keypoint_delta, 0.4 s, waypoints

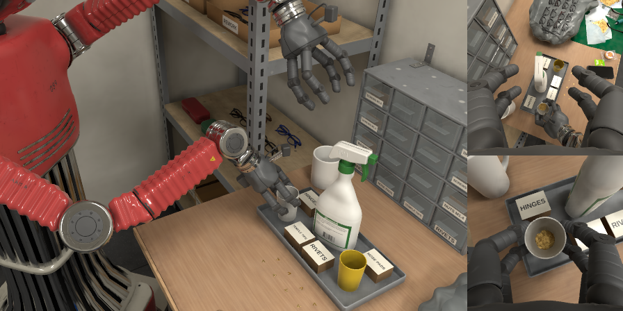R 127 710 815, 61 79 10, 17 0 -99, 38, tips 19 -27 146, 18 28 146, -18 27 146, -18 -27 146. L 182 395 760, 48 77 -42, -66 1 -75, 74, tips 18 45 146, 18 -45 147, -18 -45 146, -18 45 146. Camera 1519, 0 58 81, 100 0 0

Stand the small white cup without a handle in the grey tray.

R500506500503499485498499515t500504499i500493498m500493498r500507498 L500500500497500497503500503t500500500i500500500m500500500r500500500
